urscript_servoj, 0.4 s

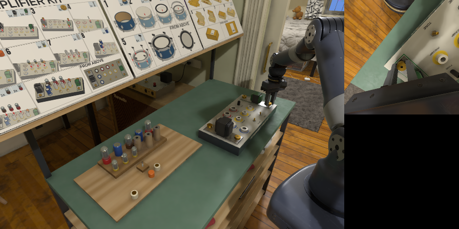R joints 37 61 56 0 63 -23, 529 -353 74, -1 1 -100, 25 97 0, 24. Torso joints 542. Base. Camera -27 611 647, 71 -46 -54, -56 -83 -2
servoj([0.6452, 1.0657, 0.9826, -0.0001, 1.1061, -0.3946])
rq_move(200)
set_torso([0.542])
set_base([0.000, 0.000, 0.0000])

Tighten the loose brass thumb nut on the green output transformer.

servoj([0.6444, 1.0646, 0.9846, -0.0037, 1.1024, 0.5176])
rq_move(228)
set_base([0.000, 0.000, -0.0001])
